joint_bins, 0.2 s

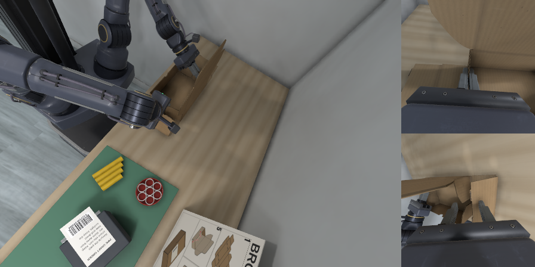R joints -17 31 4 74 14 74 11, 494 -1 869, -7 57 -82, 9 -82 -57, 50. L joints -12 -3 -7 124 -80 21 69, 485 260 831, 78 8 -62, 10 -99 0, 2. Torso joints 250. Base. Camera 688 -296 1461, -6 47 -88, 80 55 24

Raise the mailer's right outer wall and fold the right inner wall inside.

114 135 129 119 124 127 144 115 128 128 128 128 128 128 128 0 128 128 128 128
